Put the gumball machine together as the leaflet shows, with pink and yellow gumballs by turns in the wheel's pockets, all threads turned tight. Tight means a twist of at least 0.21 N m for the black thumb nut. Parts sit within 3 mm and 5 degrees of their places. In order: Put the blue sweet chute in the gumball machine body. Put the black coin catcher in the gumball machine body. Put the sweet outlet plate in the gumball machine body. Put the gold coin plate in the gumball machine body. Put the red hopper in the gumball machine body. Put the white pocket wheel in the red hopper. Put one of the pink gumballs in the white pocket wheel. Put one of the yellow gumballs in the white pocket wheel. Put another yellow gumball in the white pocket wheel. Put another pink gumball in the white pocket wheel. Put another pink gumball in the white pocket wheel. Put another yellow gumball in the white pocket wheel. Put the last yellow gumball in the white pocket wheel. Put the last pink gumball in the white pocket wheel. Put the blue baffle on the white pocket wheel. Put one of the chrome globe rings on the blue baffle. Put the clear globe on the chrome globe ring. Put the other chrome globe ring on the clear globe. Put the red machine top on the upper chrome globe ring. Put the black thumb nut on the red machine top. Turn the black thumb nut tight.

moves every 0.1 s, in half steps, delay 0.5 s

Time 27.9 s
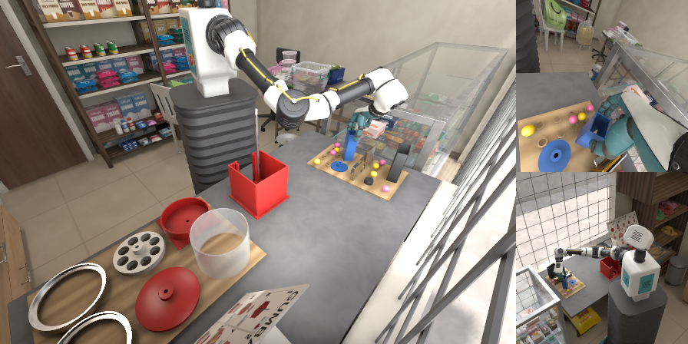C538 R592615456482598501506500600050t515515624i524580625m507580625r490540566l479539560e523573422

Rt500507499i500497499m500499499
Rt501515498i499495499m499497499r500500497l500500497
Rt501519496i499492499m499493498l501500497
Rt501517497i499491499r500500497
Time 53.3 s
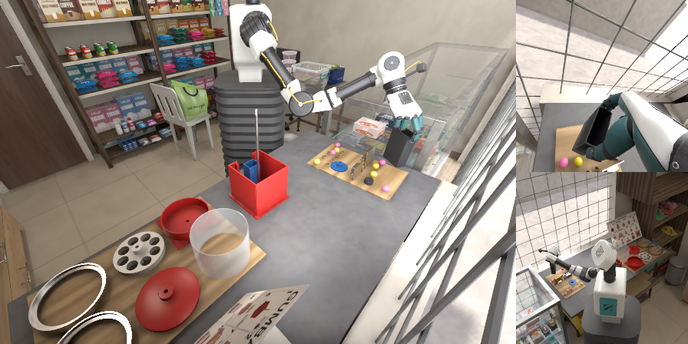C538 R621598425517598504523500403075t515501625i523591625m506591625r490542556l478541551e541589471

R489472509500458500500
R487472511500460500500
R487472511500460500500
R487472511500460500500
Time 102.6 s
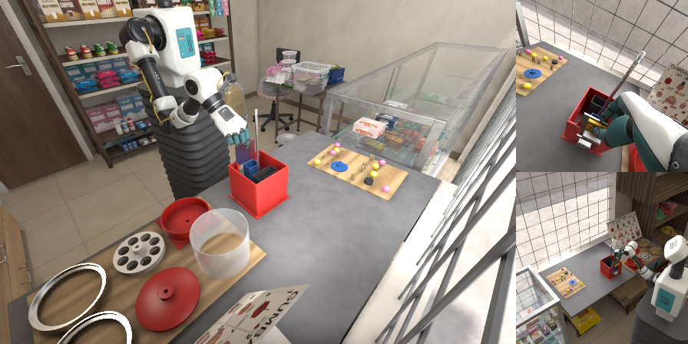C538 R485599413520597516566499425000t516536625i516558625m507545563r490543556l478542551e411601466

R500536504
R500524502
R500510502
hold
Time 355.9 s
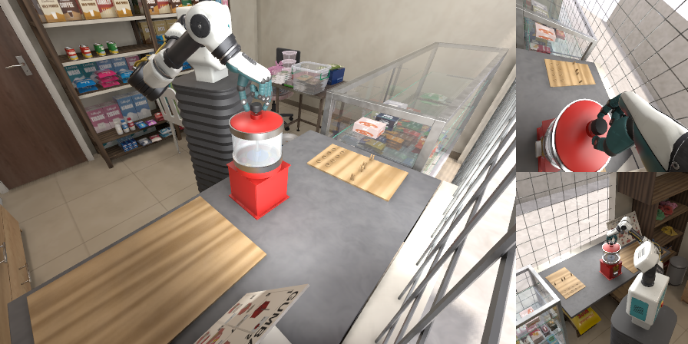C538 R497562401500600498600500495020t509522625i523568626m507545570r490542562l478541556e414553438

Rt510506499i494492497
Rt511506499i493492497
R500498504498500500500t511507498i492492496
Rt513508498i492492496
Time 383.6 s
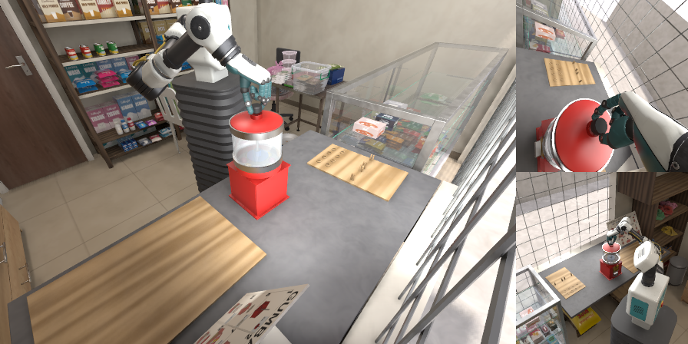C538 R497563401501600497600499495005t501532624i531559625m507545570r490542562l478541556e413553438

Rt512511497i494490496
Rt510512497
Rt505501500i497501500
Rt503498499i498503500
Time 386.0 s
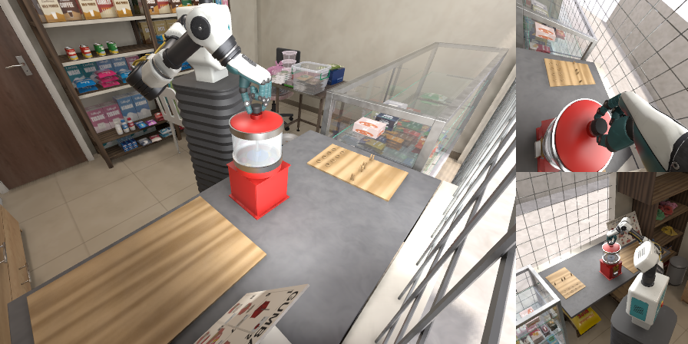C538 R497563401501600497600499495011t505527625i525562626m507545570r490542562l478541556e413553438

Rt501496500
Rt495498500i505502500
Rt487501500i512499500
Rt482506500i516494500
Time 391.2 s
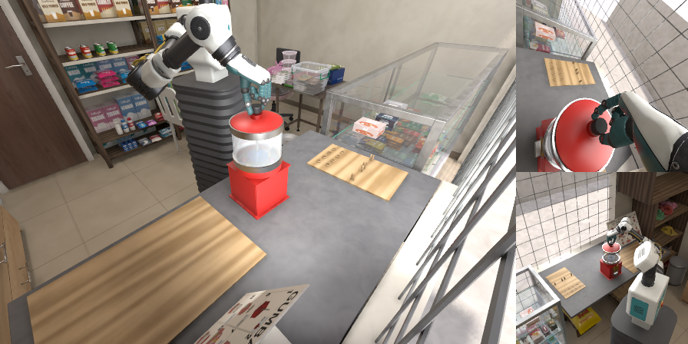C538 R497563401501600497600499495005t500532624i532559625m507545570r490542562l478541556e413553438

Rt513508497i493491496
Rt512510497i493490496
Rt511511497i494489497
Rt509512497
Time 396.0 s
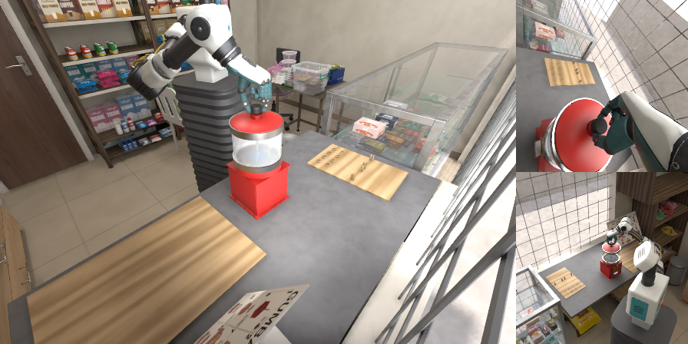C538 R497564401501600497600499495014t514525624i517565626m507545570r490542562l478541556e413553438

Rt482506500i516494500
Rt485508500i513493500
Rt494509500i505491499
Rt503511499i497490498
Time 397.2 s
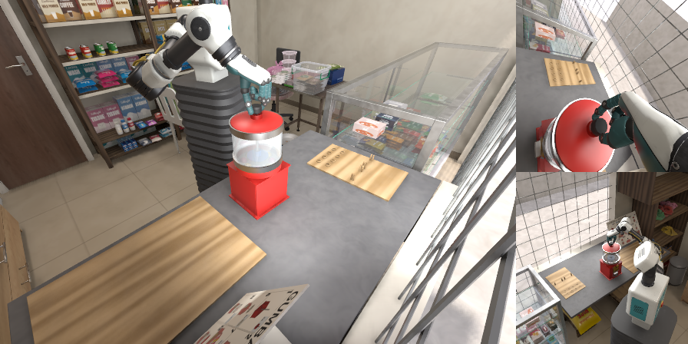C538 R497564401501600497600499495005t500532624i530559626m507545570r490542562l478541556e413553438

Rt511511497i494490497
Rt510512497
Rt505500500i498501500
Rt503498500i499503500
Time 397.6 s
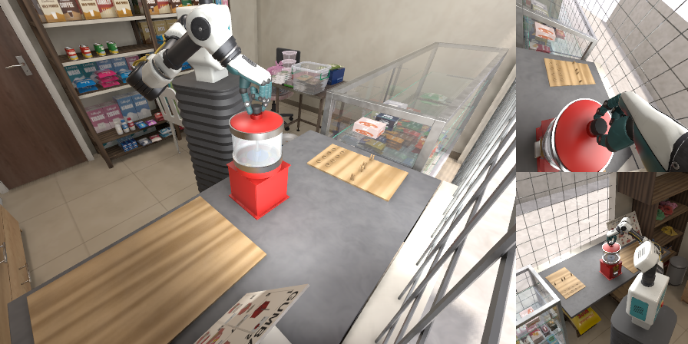C538 R497564401501600497600499495010t505528624i526562626m507545570r490542562l478541556e413553438

Rt502496500i499504500
Rt498497500i502503500
Rt490499500i509501500
Rt484504500i515496500
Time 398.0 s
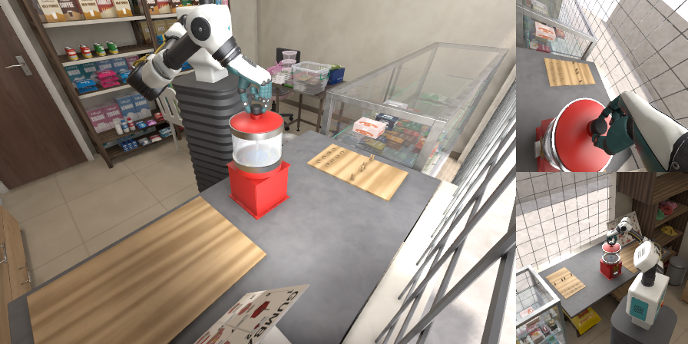C538 R497564401501600497600499495015t515525624i515565626m507545570r490542562l478541556e413553438

Rt483508500i515493500
Rt490509499i508492499
Rt500510499i500491498
Rt507511499i494489497
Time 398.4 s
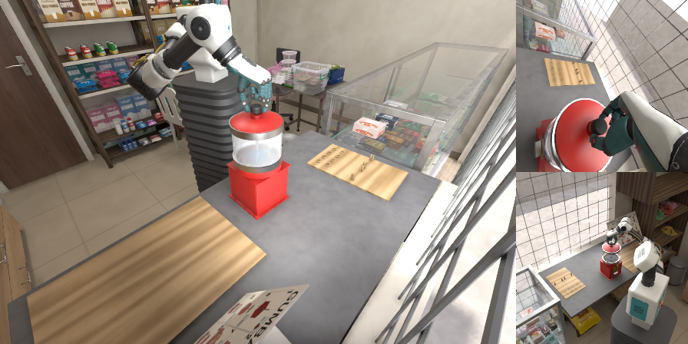C538 R497564401501600497600499495020t517521624i515568626m507545570r490542562l478541556e413553438

Rt509511499i493489497
Rt510507500i495491498
Ri494492498
Rt511506499i493492497
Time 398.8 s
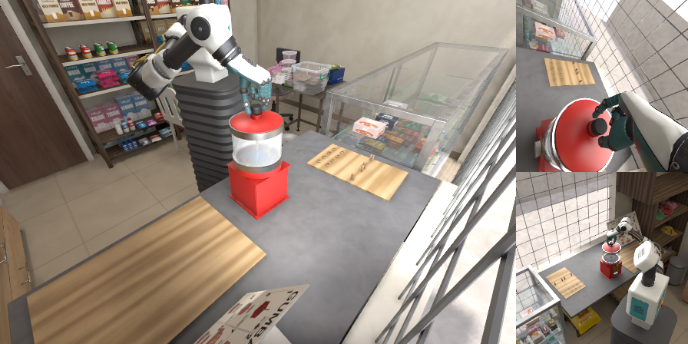C538 R497564401501600497600499495011t498527624i532562626m507545570r490542562l478541556e413553438

Rt512506498i492492496
Rt513507498i493492496
Rt513509497i493491496
Rt513511497i494490496
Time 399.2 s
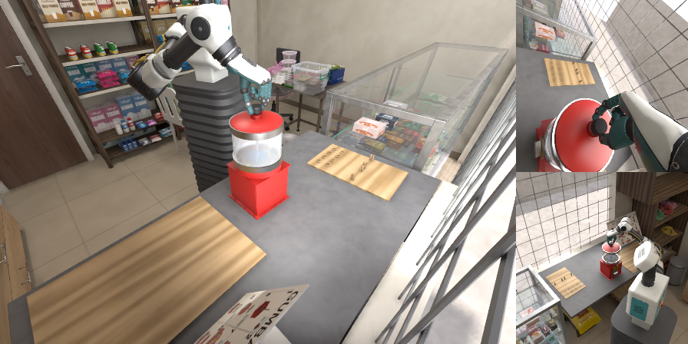C538 R497564401501600497600499495005t501531624i530559626m507545570r490542562l478541556e413553438

Rt511512497i495489497
Rt509513497
Rt504499500i498502500
Rt503496500i499504500
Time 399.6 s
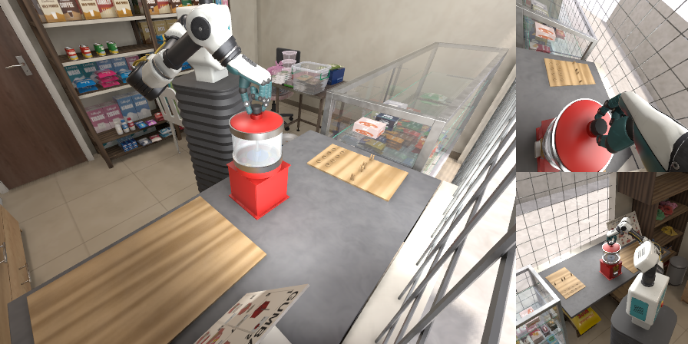C538 R497564401501600497600499495013t507526624i523563626m507545570r490542562l478541556e413553438

Rt501496500
Rt494498500i506502500
Rt486503500i513498500
R500498502t482507500i517494500
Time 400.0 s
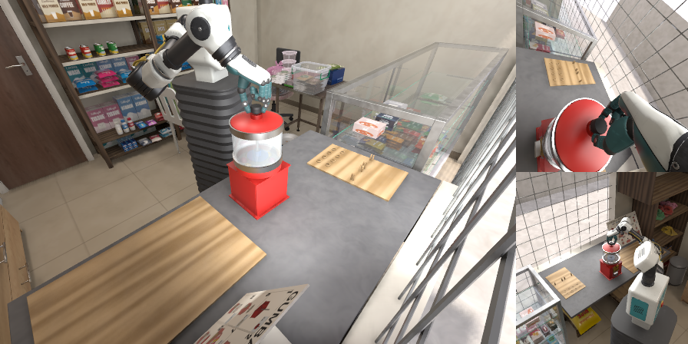C538 R497564401501600497600499495016t515524624i515565626m507545570r490542562l478541556e413553438

Rt487509499i512492499
Rt496509500i504491499
Rt505511499i496489498
Rt509512499i493488497
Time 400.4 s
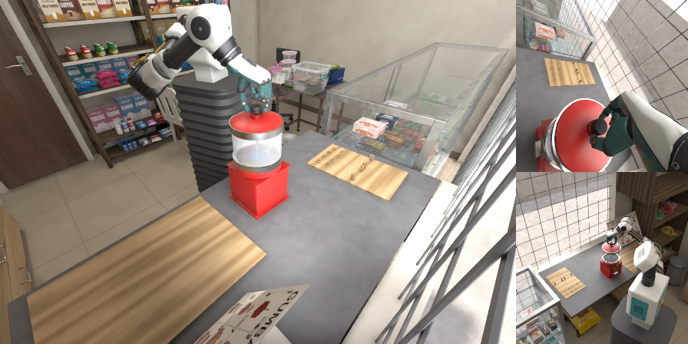C538 R497564401501600497600499495021t513520624i518569626m507545570r490542562l478541556e413553438

Rt510508499i493491497
Rt510507499
Rt511507499i493492497
Rt512507499i493492497
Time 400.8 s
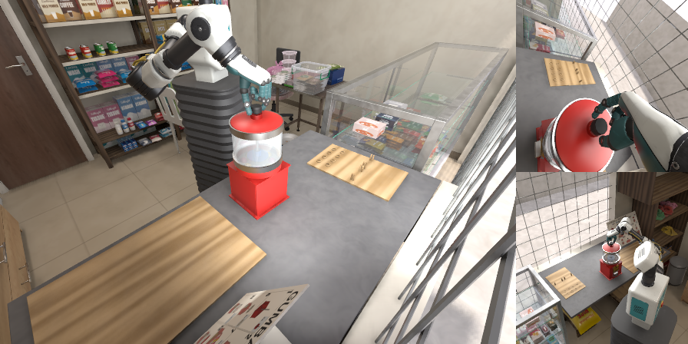C538 R497564401501600497600499495009t498529624i533561625m507545570r490542562l478541556e413553438

Rt513508498i492492496
Rt513509497i492491496
Rt513510497i492490496
Rt512511497
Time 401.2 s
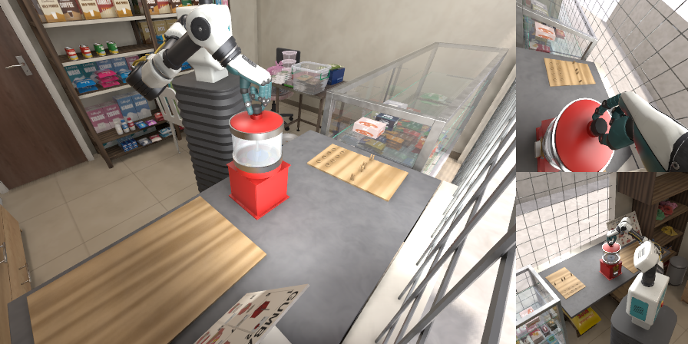C538 R497564401501600497600499495007t501530624i530560626m507545570r490542562l478541556e413553438

Ri497488497
Rt504500500i498500500
Rt503497500i499503500
Rt501496500i499504500
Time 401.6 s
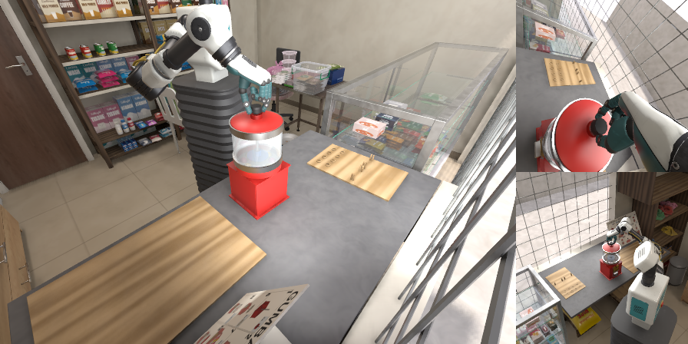C538 R497564401501600497600499495013t507526624i523564626m507545570r490542562l478541556e413553438

Rt497497500i503502500
Rt488500500i510500500
Rt483505500i516495500
Rt484508499i515493499
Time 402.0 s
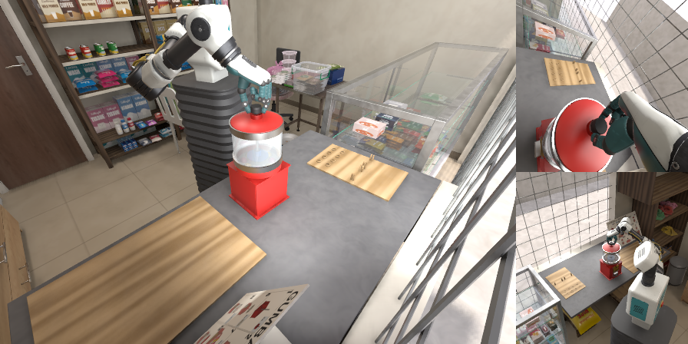C538 R497564401501600497600499495016t516524624i515566626m507545570r490542562l478541556e413553438

Rt492509499i507491499
Rt502511499i499490498
Rt508512500i493488498
Rt510508500
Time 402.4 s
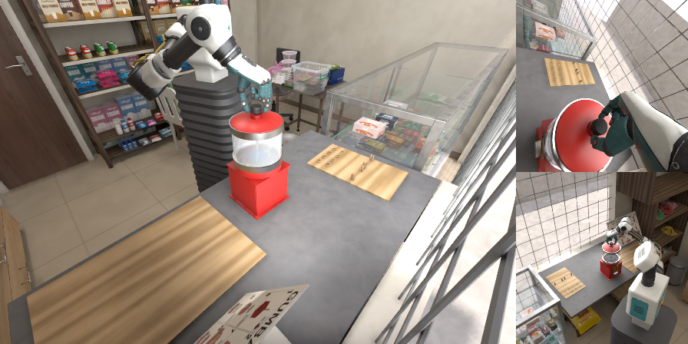C538 R497564401501600497600499495021t513521624i519569626m507545570r490542562l478541556e413553438

Rt510507500i494492498
Rt511506499i494492497
Rt511507498i493492496
Rt511507498i492492496
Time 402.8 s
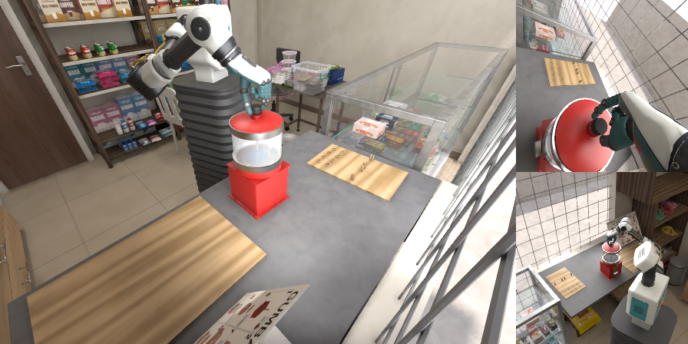C538 R497564401501600497600499495006t499531624i532559625m507545570r490542562l478541556e413553438

Rt512508498i492492496
Rt512509497i492491496
Rt512511497i494490496
Rt511511497i496489497
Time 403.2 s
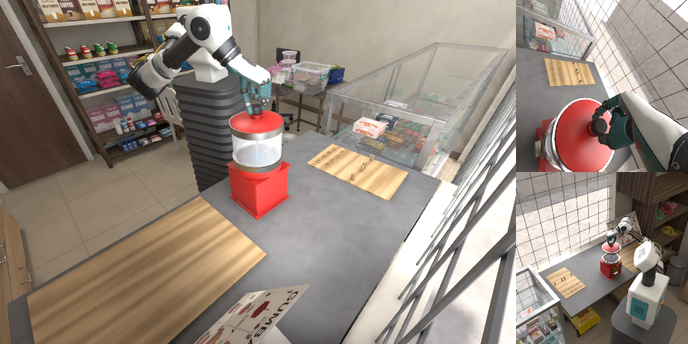C538 R497564401501600497600499495007t502530624i529560626m507545570r490542562l478541556e413553438

Rt506500500i497500500
Rt504498500i498503500
Rt504496500i499504500
Rt500497500i501503500
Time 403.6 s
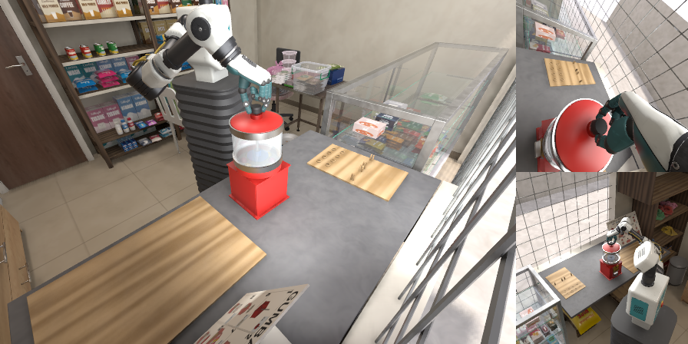C538 R497564401501600497600499495013t509526624i521564626m507545570r490542562l478541556e413553438

Rt492499500i508501500
Rt484503500i514497500
Rt483507500i516493500
Rt489509500i510492500
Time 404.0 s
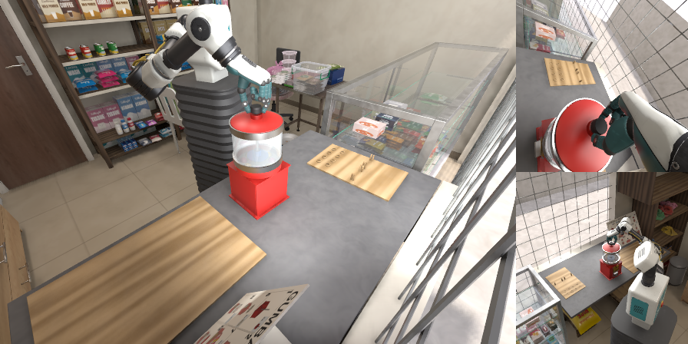C538 R497564401501600497600499495018t516523624i515567626m507545570r490542562l478541556e413553438

Rt498510500i502491499
Rt506511499i495489497
Rt509511499i493488497
Rt510507499i494492497
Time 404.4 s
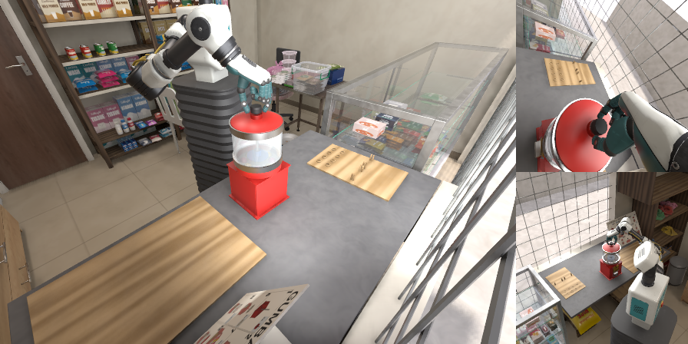C538 R497564401501600497600499495020t509522624i523568626m507545570r490542562l478541556e413553438

Ri494492497
Rt511506499i493493497
Rt512506499i492493497
Rt513507498i492493496
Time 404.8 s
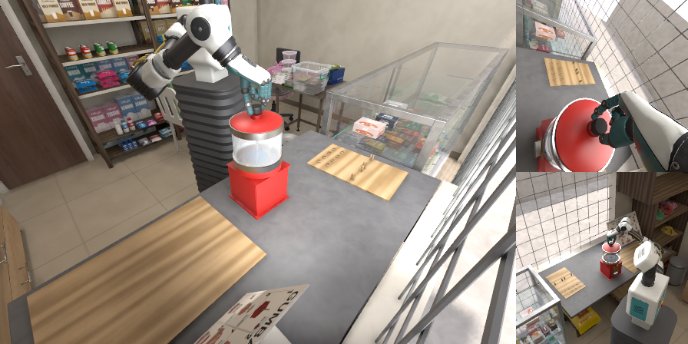C538 R497564401501600497600499495005t500531624i532558625m507545570r490542562l478541556e413553438

Rt514508497i492492496
Rt514509497i493491496
Rt514510497i494490497
R500496502500502500500
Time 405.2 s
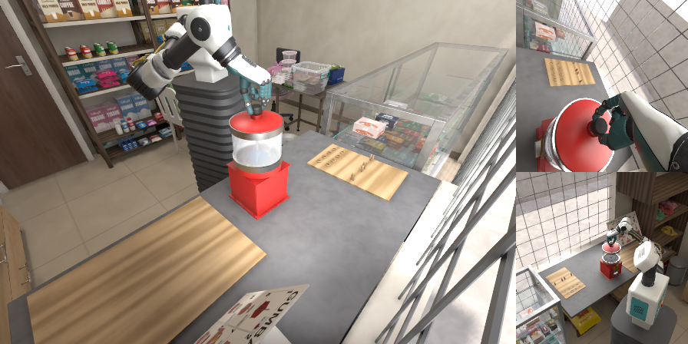C538 R497564401501600497600499495007t502530624i528560626m507545570r490542562l478541556e413553438

Rt508509498i498492498
Rt507502499i498499499
Rt507496500i498505500
hold
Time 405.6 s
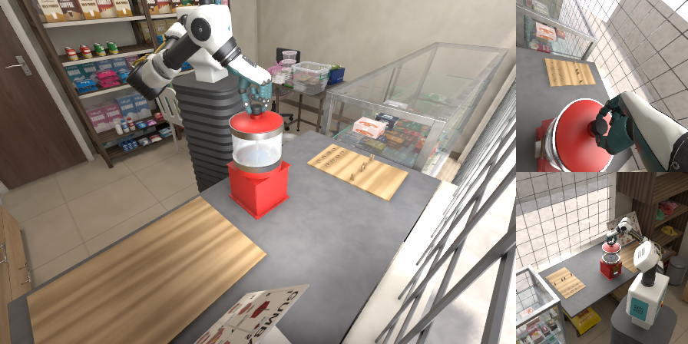C538 R497564401501600497600499496013t507526624i520563625m507545570r490542562l478541556e413553438

R500496502
Rt500499500
Ri501501500
Rt500501500i500501500
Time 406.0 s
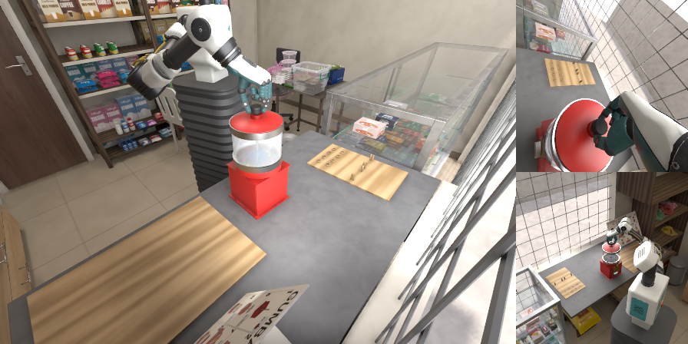C538 R497564401501600498600499495015t511524624i516565626m507545570r490542562l478541556e413553438

Rt499501500i500501500m500500501r500500501
Rt498501501i500502500m500499504r500498503l500500501
Rr500498504
Rt499504501i500494500r500499503l501498503
Rt500505500i500494500
Rt500506500i500494500
Rt500504499i500496499
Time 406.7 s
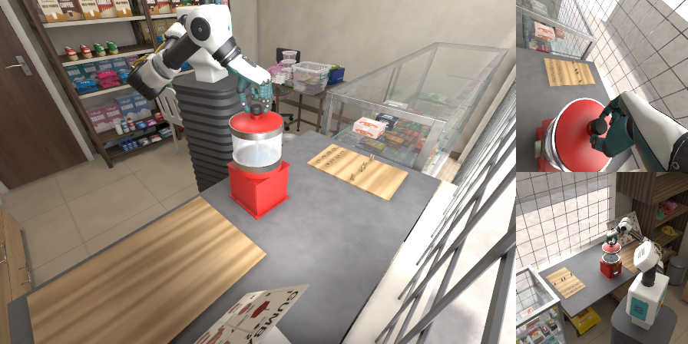C538 R497564401501600498600499495021t517521624i515570626m507545570r490542562l478541556e413553438

Rt501515496i502485495m500500499r500500498l500500499
Rt502527491i504474490m500500497r500500497l500500497
R500496502500502500500t504532488i506469487l501500497
R500496504500510500500m500500497r500500497
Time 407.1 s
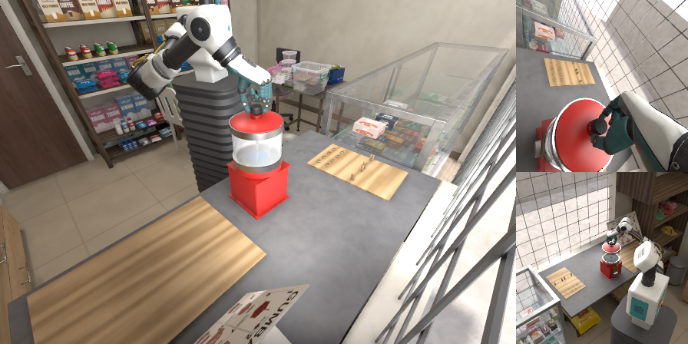C538 R497564401501600498600499495017t515523625i515567626m507544574r490540566l479539559e413553438

R500496504500516500500m500500497r500500497l501501498
R502496504500520500500m500500497l500500498
R502496506500520498500t504530489m500500497r500500497l500500498
R502496504500520498500t505527490i505473489m500500497l500500498
R502496504500520500500t506530489i505471488m500500497r500501497l500501498
R502494504500520500500t508530489m500500497l500501498
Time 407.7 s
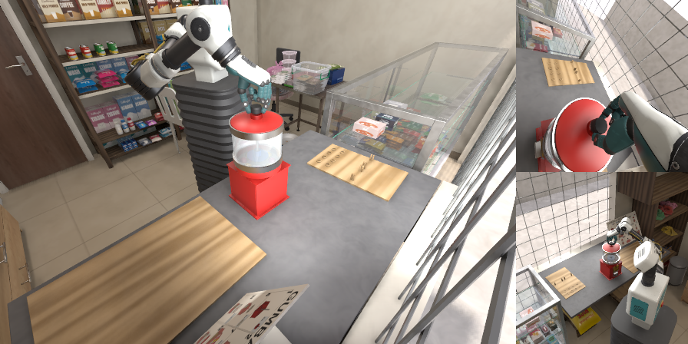C538 R497564400500600498600499491013t514526624i515565625m507544570r490540562l479539556e412552438

R504496504500520500500i504470487r500501498
R504496506500520500500m500501498l500501499
R503494508500520500500
R502494506500520498500t511531489r499501499l500501499
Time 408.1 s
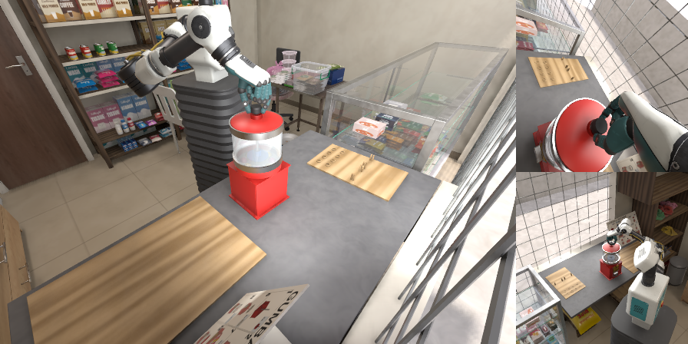C538 R497564400501600498597499477013t512526624i515565625m507544566r490540559l479540553e408550438

R502496506500522498500
R502494506500522500500
R502494506500520500500t515531488i502471487r500502499
R504494506500514500500
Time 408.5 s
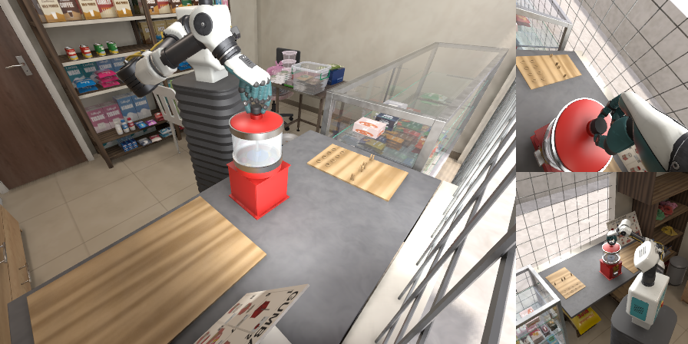C538 R497564400501600498593499464013t510527624i518564625m507545563r491541557l478541552e407550438

R504494506500510500500
R504494506500508500500t517531488i504472488
R504494506500508500500
R504494506500508500500
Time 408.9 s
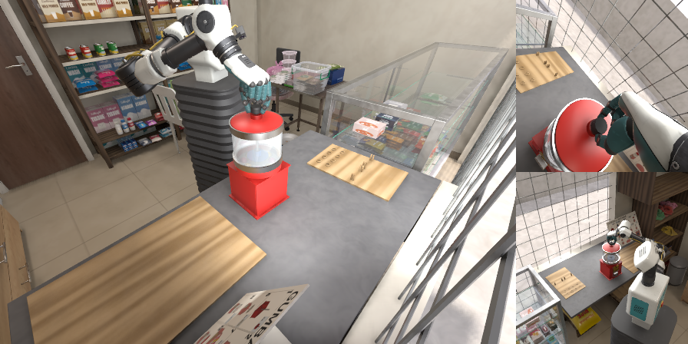C538 R497564400501600498587498450012t508527623i518564625m507545563r490542556l478542551e407551438

R504494506500508500500
R504494506500508500500t517531488i505473489
R505494508500508500500
R505494508500508500500
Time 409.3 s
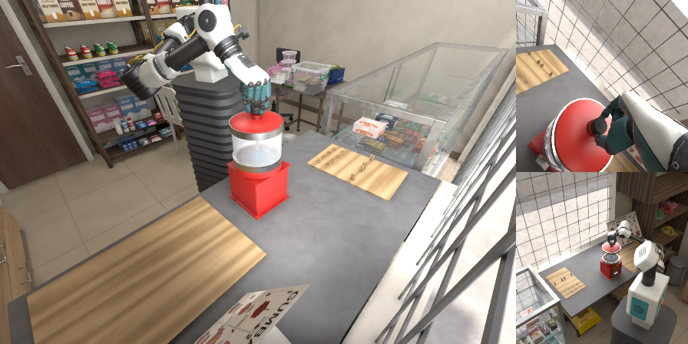C538 R497564400501600498584498446012t510527624i515564625m507545563r490543556l478542551e408553439

R505494508500508498500
R505496508500508498500
R505494508500508500500
R505494508500508500500t517531488
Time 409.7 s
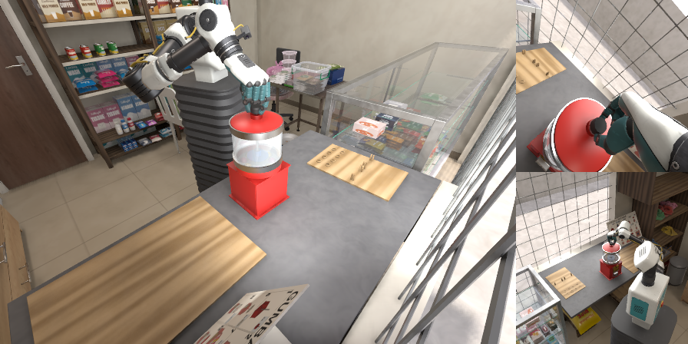C538 R497564400501600498581498442012t511527624i515564625m507545563r490543556l478542551e409554439

R507496509500508500500
R505496508500508500500
R505496508500506500500t517532487
R506496506500506500500
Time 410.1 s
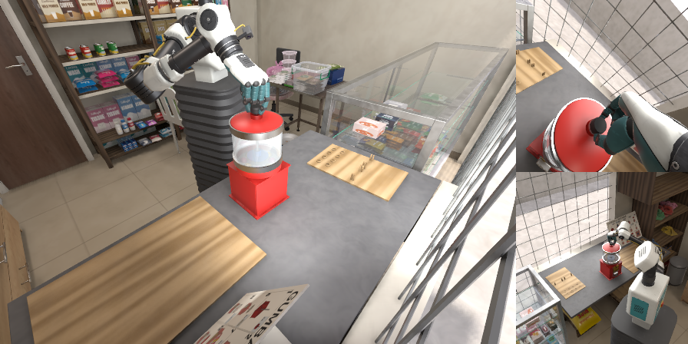C538 R496564400501600497578498438012t511527624i516564625m507545563r490543556l478542551e410556439

R506496506500508500500
R507496509500508498500
R507496509500508498500
R504496502500500500500
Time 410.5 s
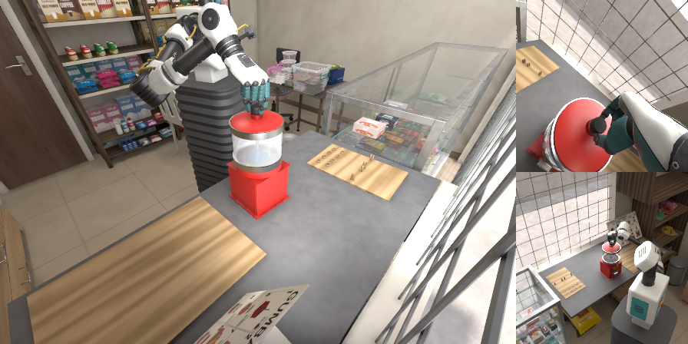C538 R496564400501600497575498434013t512527624i516564625m507545563r490543556l478542551e413559439

Rt518531487i504473489
hold
hold
Ri502472487
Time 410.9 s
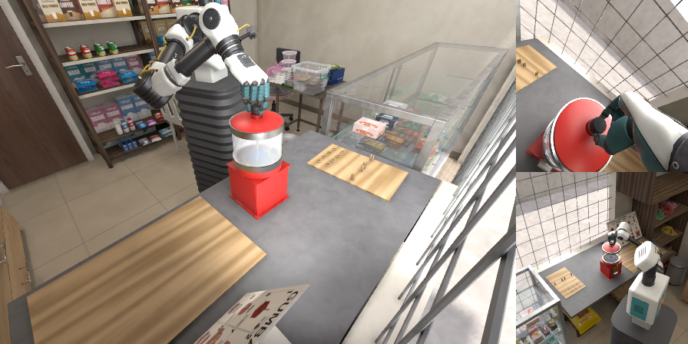C538 R497564400501600497573497432012t512527624i516564625m507545563r490543556l478542551e415561440

R506496502500500500500
hold
Ri503473488
hold
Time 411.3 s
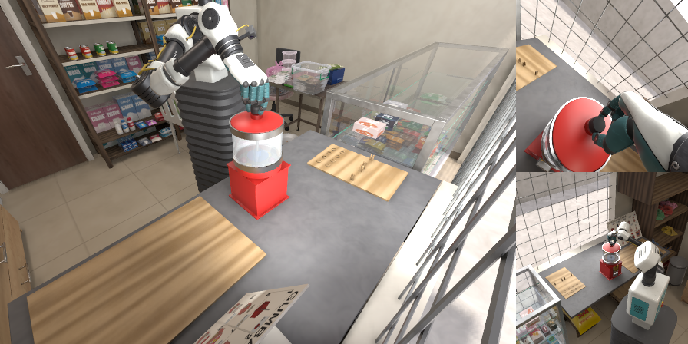C538 R496564400500600497574498432012t515527624i519564625m507545563r490543556l478542551e414560440

Rt513529489i503475490
Rt506513497i500489497
Rt500499500i500501500
Rt500498500i501503500
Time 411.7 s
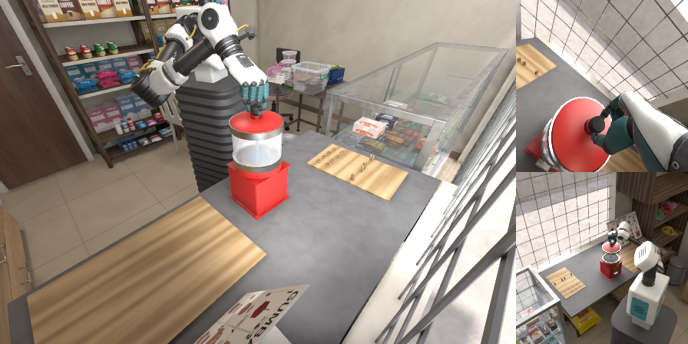C538 R496564399500600497574498433013t516526624i516563625m507545563r490543556l478542551e414559439

Rt501496500i501504500
Rt502493500i500509500m500499504r500499502l500499501
Rm500498507r500498506l501498505
Ri499505500m499498508r500499504l500499504
Rt499500500m499500506r500497504l501498504
Rm499501504r500498504l501498503
Rt499502500m500501503
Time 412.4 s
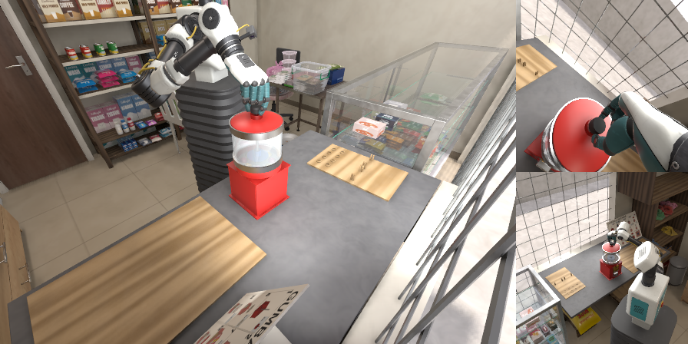C538 R496564400500600497574498432018t514522624i517566625m507545563r490543556l478542551e414560440

Rl500500502
Rt500501500r500500502
hold
Rl500501501
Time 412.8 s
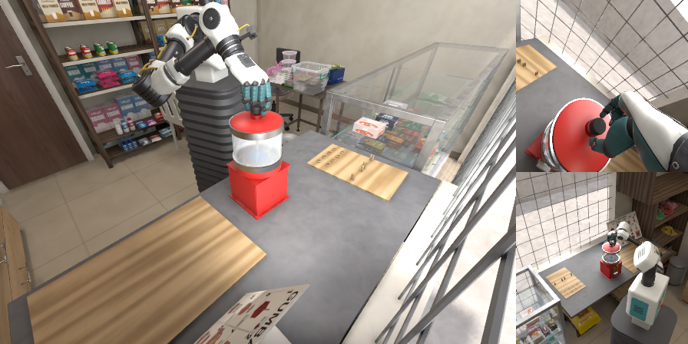C538 R497564400500600497574498432026t516517624i516574625m506543571r490541561l478540555e414560440

Rr500501501
R502496504
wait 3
R504496504500488500500t500501500
R506496506500476500500t500507499i500494499m500500499r500500499
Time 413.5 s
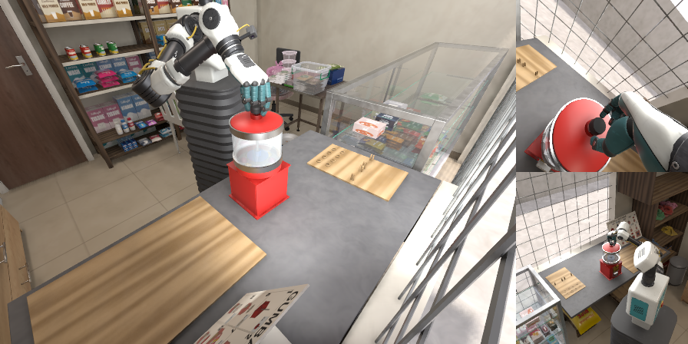C538 R496564400500600497574498432025t515519624i515574625m506544574r490540566l478539559e414560440

R504494504500466502500t500502500i499498500m500500501r499500500
R502496504500462502500t501508499i501493499m500500499r500500499
R502496502500458500500t500499500i500502500m500500501r500500501
R502496502500458500500
R502496500500458500500i499503501
